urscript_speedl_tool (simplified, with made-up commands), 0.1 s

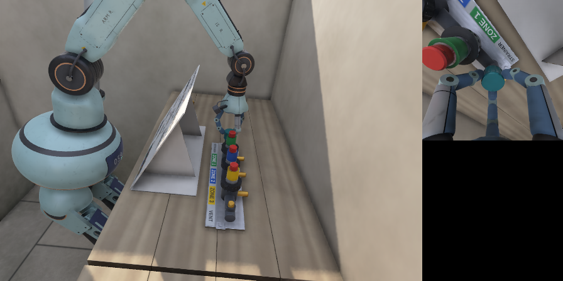R 106 441 769, 0 100 0, -27 0 96, 35, tips 0 -26 146, 23 13 146, -22 12 146. Base. Camera 521, 4 53 85, 100 -8 0

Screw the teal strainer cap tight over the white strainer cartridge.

speedl(in_tool([0.000, 0.000, 0.000, 0.00, 0.00, 1.07]), a=5)
rq_move(218)
set_thumb([0.000, 0.000, 0.000])
set_index([0.000, 0.000, 0.000])
set_middle([0.000, 0.000, 0.000])
set_base([0.000, 0.000, 0.00])
